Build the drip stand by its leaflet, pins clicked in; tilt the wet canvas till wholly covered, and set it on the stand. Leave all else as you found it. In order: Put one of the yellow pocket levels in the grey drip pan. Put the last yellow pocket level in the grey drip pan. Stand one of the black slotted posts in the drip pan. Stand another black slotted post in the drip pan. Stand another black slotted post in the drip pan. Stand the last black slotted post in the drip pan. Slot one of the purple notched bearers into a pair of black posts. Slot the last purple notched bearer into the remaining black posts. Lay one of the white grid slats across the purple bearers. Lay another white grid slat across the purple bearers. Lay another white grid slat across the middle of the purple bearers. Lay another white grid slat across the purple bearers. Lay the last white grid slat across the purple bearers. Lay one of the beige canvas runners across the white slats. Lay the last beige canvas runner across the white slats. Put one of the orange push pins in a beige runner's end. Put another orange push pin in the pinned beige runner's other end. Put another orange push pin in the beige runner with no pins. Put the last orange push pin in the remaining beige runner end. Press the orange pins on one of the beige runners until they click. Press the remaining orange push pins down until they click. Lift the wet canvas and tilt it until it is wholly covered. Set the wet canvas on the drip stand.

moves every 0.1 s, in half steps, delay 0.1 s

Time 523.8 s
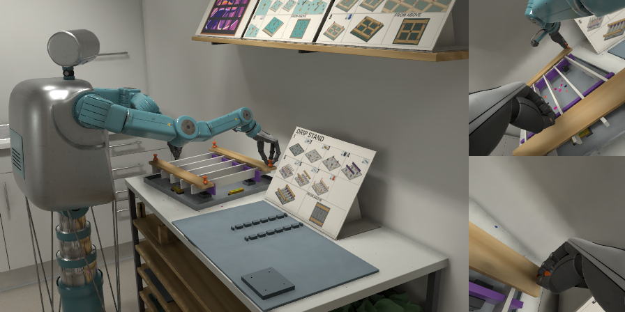C516 R531641717510599490592495538003t515535625i521550625m504556626e452595662 L439628707500600500426500433000t514457623i521450625m505451625e387580755

Rt500498499i500503500m500502500
Rt500497500i500503500m500503500
Rt500490500i500515500m500509499
Rt501486500i500517500m500511499
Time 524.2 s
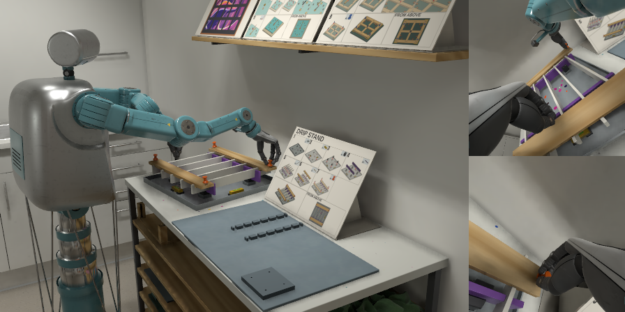C516 R531641717510599490592495538011t515531624i521555625m504560626e452595662 L439628707500600500426500433000t514457623i521450625m505451625e387580755

Rt501487500i500513500m500508500
Rt500497500
Rt500503500
Rt500505500
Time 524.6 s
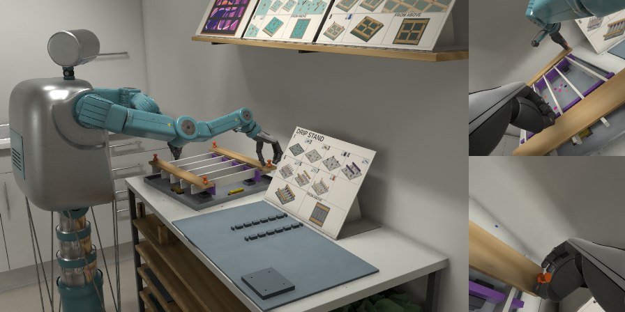C516 R531641717510599490592495538031t515522624i521568625m504568625e452595662 L439628707500600500426500433000t514457623i521450625m505451625e387580755

R500496500
R500486500
R500474500
R500464500
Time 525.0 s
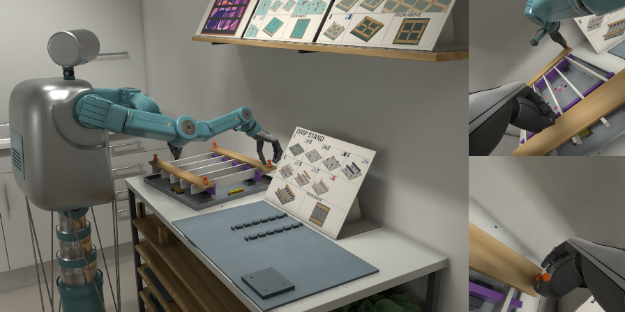C516 R531639717510599490592495538028t516525624i521568625m504568626e452595661 L439628707500600500426500433000t514457623i521450625m505451625e387580755

R500462500
R500468500
R500480500
R500492500
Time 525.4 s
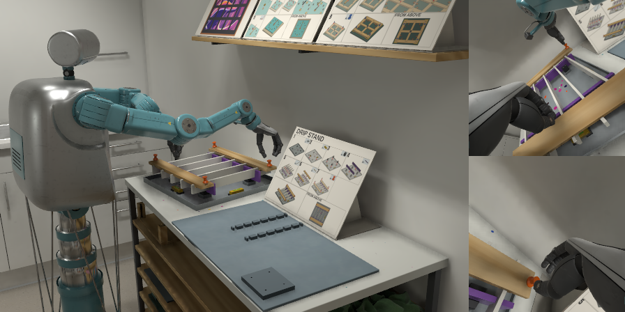C516 R531632717510599490592495538028t516525624i521568625m504568626e453593661 L439628707500600500426500433000t514457623i521450625m505451625e387580755

hold
hold
R500494500t500501501i500499501m500497500 L502500504t503488495i499510496
R500484500t500504501i500497501m500494500 L505500512t503485493i499512494m500505497
R500464500500498500500t500504500i500496500 L512500532500502500500t503484493i499513494
